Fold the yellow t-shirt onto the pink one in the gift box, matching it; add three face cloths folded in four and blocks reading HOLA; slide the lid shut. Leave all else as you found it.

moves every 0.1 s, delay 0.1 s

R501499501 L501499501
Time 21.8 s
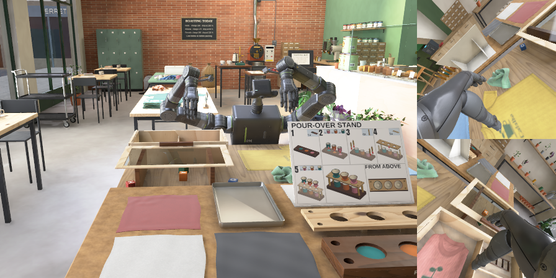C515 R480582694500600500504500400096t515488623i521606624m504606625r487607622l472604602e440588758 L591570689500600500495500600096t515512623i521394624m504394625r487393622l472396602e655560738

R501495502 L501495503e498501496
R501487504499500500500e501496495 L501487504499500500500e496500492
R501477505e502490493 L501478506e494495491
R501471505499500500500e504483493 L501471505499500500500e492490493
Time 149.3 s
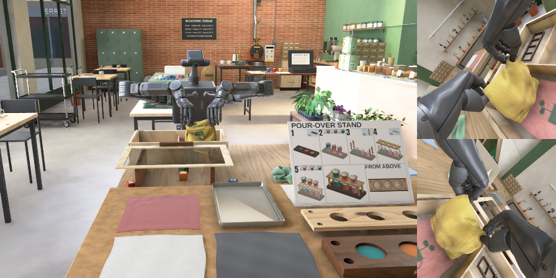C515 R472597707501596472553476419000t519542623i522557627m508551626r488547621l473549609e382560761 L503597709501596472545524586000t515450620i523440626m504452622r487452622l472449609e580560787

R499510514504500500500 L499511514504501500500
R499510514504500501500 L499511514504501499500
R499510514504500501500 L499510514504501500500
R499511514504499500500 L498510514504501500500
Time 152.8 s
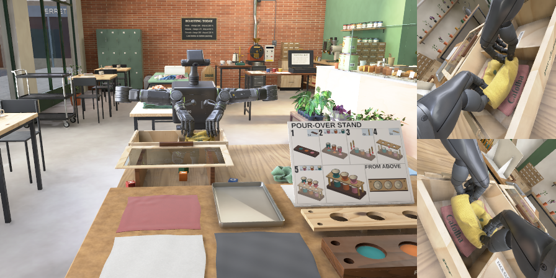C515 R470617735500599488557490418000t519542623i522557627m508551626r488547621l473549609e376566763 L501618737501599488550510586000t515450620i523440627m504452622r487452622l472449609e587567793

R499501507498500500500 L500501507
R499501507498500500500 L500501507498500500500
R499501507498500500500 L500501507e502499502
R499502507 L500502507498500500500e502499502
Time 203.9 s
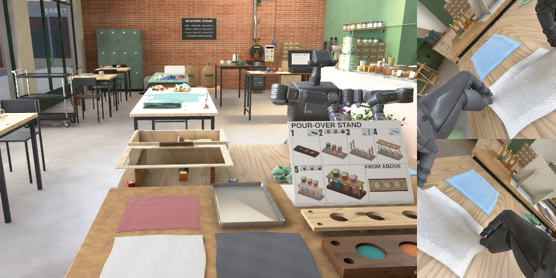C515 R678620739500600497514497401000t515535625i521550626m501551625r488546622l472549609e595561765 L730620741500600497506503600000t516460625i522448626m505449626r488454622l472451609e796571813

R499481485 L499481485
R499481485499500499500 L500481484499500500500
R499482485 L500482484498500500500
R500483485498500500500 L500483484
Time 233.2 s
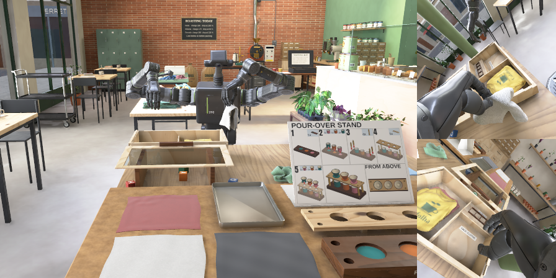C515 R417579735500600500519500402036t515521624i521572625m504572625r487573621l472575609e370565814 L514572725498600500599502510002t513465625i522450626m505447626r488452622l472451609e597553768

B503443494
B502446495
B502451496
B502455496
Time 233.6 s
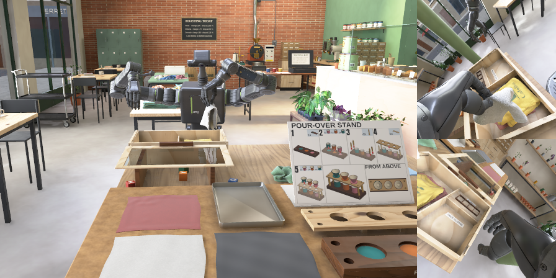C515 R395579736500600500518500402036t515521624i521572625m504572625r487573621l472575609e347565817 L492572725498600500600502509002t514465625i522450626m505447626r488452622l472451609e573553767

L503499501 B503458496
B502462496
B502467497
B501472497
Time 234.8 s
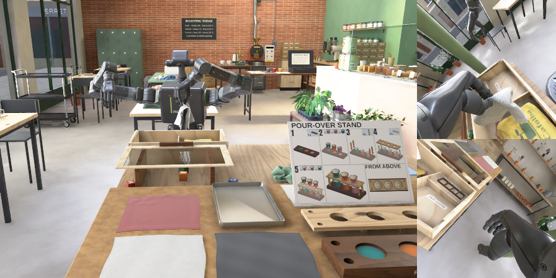C515 R366578739500600500516500401036t515521624i521572625m504572625r487573621l472575609e321565820 L463572726498600500600502507002t514465625i522450626m505447626r488452622l472451609e547553767

hold
hold
hold
hold
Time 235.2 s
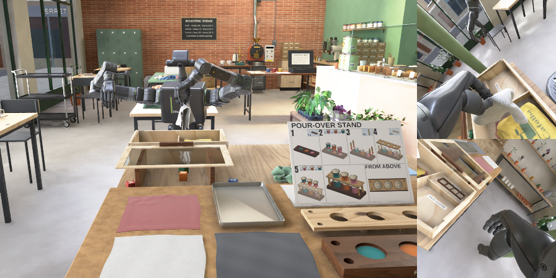C515 R366579739500600500516500401036t515521624i521572625m504572625r487573621l472575609e321565820 L462572726498600500600502507002t514465625i522450626m505447626r488452622l472451609e547552766

hold
hold
hold
hold
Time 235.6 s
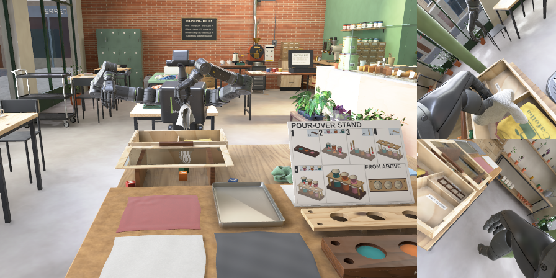C515 R366579739500600500516500401036t515521624i521572625m504572625r487573621l472575609e321565820 L462572726498600500600502507002t514465625i522450626m505447626r488452622l472451609e547552766

hold
hold
hold
hold
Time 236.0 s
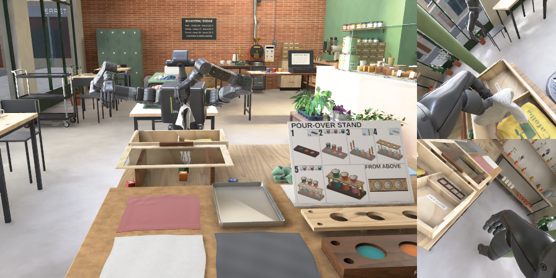C515 R366579739500600500516500401036t515521624i521572625m504572625r487573621l472575609e321565820 L462572726498600500600502507002t514465625i522450626m505447626r488452622l472451609e547552766

hold
hold
hold
hold
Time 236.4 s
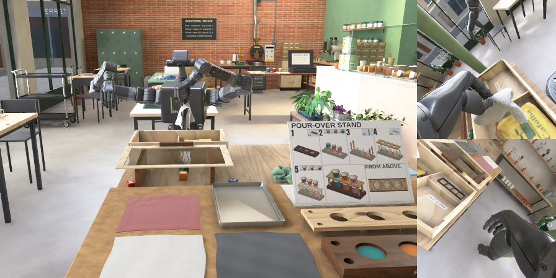C515 R366579739500600500516500401036t515521624i521572625m504572625r487573621l472575609e321565820 L462572726498600500600502507002t514465625i522450626m505447626r488452622l472451609e547553766

hold
hold
hold
hold
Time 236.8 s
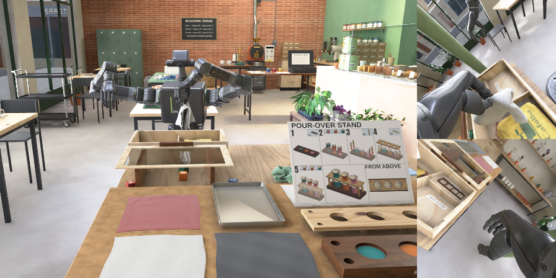C515 R366579739500600500516500401036t515521624i521572625m504572625r487573621l472575609e321565820 L462572726498600500600502507002t514465625i522450626m505447626r488452622l472451609e547553766

hold
hold
hold
hold
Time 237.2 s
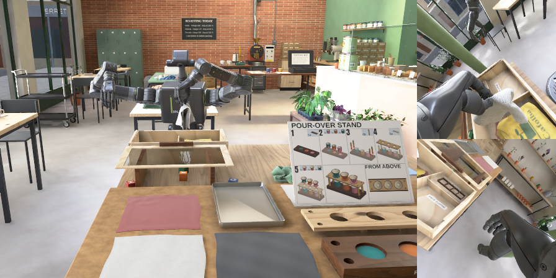C515 R366579739500600500516500401036t515521624i521572625m504572625r487573621l472575609e321565820 L462572726498600500600502507002t514465625i522450626m505447626r488452622l472451609e547552766

hold
hold
hold
hold
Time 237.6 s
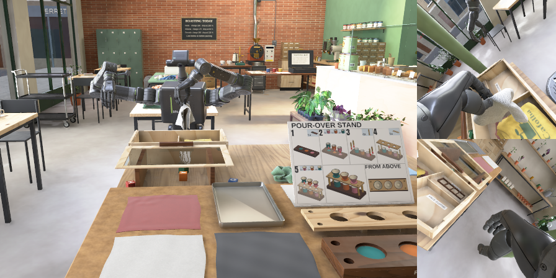C515 R366579739500600500516500401036t515521624i521572625m504572625r487573621l472575609e321565820 L462572726498600500600502507002t514465625i522450626m505447626r488452622l472451609e547552766

hold
hold
L496499501
L491499501
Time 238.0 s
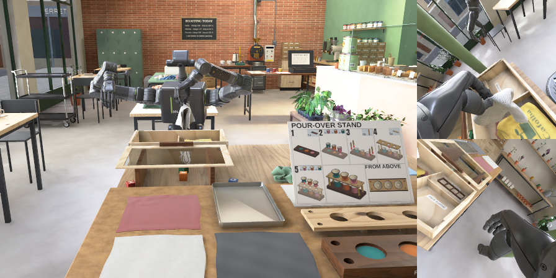C515 R366579739500600500516500401036t515521624i521572625m504572625r487573621l472575609e321565820 L462572726498600500600502507002t514465625i522450626m505447626r488453622l472451609e546552766

L485499501
L481499501
L479499501
L477500501
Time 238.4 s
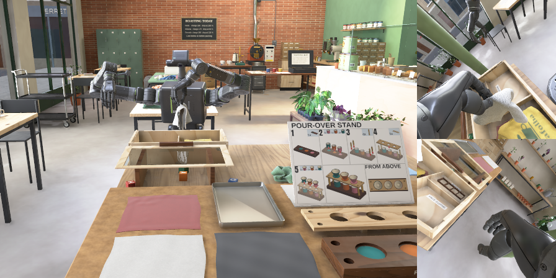C515 R366579739500600500516500401036t515521624i521572625m504572625r487573621l472575609e321565820 L455572726498600500600502507002t514465625i522450626m505447626r488452622l472451609e541552764

L478500501
L478500501e483495496
L479500501
L480500501
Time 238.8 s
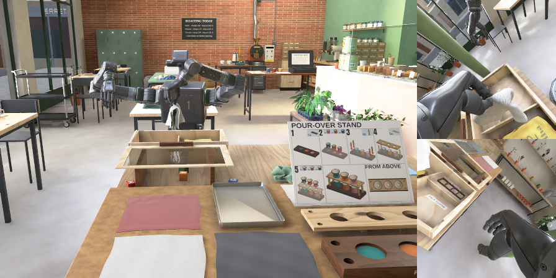C515 R366579739500600500516500401036t515521624i521572625m504572625r487573621l472575609e321566819 L446573726498600500600502507002t514465625i522450626m505447626r488452622l472451609e534550762

L481500501
L482501501
L482501501499499501500
L483501501
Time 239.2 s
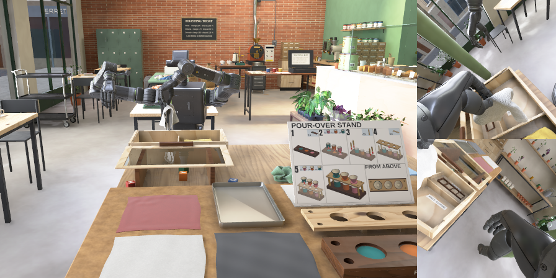C515 R366579739500600500516500401036t515521624i521572625m504572625r487573621l472575609e321566820 L438574725498600500600502507002t514465625i522450626m505447626r488452622l472451609e528550760

L483501501
L485502501
L485502501e485497498
L486502501
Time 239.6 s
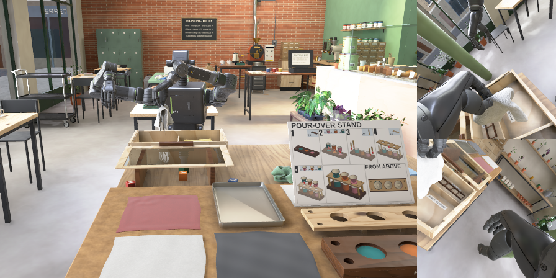C515 R366579739500600500516500401036t515521624i521572625m504572625r487573621l472575609e321565820 L432575725497600500600503508002t514465625i522450626m505447626r488452622l472451609e523549759

L487502501
L489504501
L489505500
L490507500
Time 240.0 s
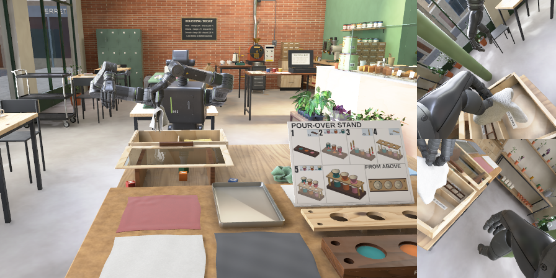C515 R366579739500600500516500401036t515521624i521572625m504572625r487573621l472575609e321565820 L426576725497600499600503508002t514465625i522450626m505447626r488452622l472451609e518549759

L491510501
L492514501
L493517501
L493519501
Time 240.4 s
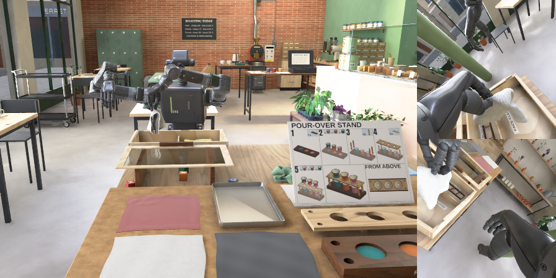C515 R366579739500600500516500401036t515521624i521572625m504572625r487573621l472575609e321565820 L422581725497600499600503508002t514465625i522450626m505447626r488452622l472451609e516552757

L493520501e496508497
L493520501e494506497
L492519501
L491517501
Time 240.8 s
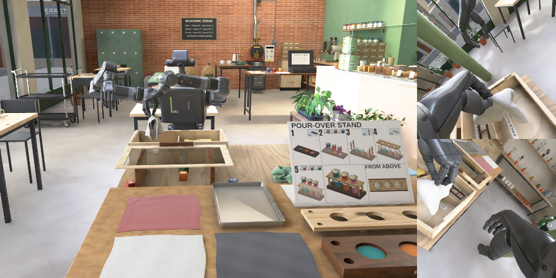C515 R366579739500600500516500401036t515521624i521572625m504572625r487573621l472575609e321565820 L419590725497600499600503508002t514465625i522450626m505447626r488452622l472451609e514555756

L488515500
L486513500500500501500
L485513500
L486512500500500502500
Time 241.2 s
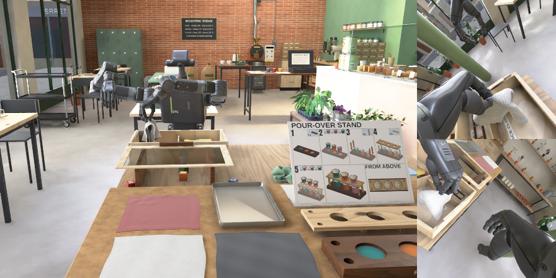C515 R366579739500600500516500401036t515521624i521572625m504572625r487573621l472575609e321565820 L414596725497600500600503508002t514465625i522450626m505447626r488452622l472451609e510558755

L490513500
L496513500500500502500
L504513501499500503500
L511514502499500504500e516508498
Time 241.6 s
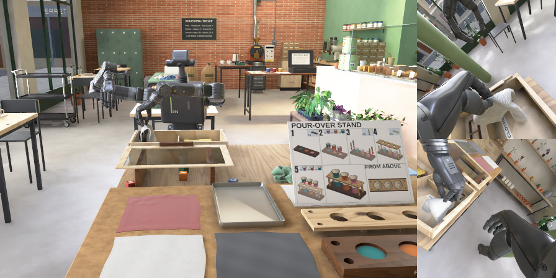C515 R366579739500600500516500401036t515521624i521572625m504572625r487573621l472575609e321565820 L410602724494600500600506508002t514465625i522450626m505447626r488452622l472451609e509562754

L516513502500500504500
L517512502500500504500
L518510502500500503500
L518509502500500503500
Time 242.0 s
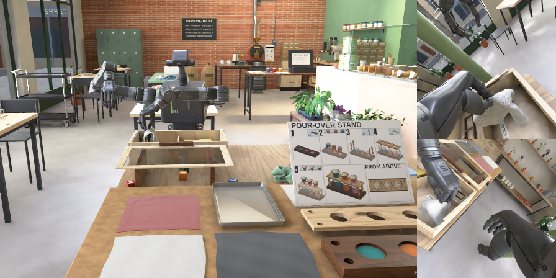C515 R366579739500600500516500401036t515521624i521572625m504572625r487573621l472575609e321565820 L416607725489599499599511508002t514465625i522450626m505447627r488452622l472451609e518565754

L519508502500500504500
L519509502500500504500
L519510502500500503500
L518510503500501503500
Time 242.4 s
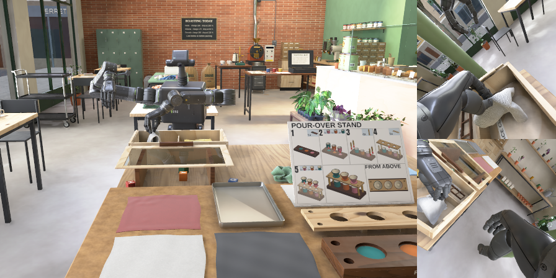C515 R366579739500600500516500401036t515521624i521572625m504572625r487573621l472575609e321565820 L422611725485599499599515508002t514465625i522450626m505447627r488452622l472451609e526570754

L517511503500501503500e518508503
L516511502500500503500
L516512502500500503500
L516513502499500503500
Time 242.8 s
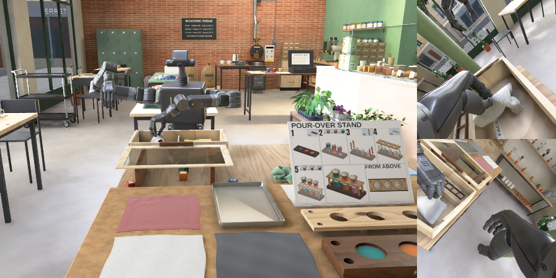C515 R366579739500600500516500401036t515521624i521572625m504572625r487573621l472575609e321565820 L429616726481598499598519508002t513465625i522449626m505447627r488452622l472451609e534573756

L516513503499500503500
L516512502
L516512502500500502500
L516512502500500502500
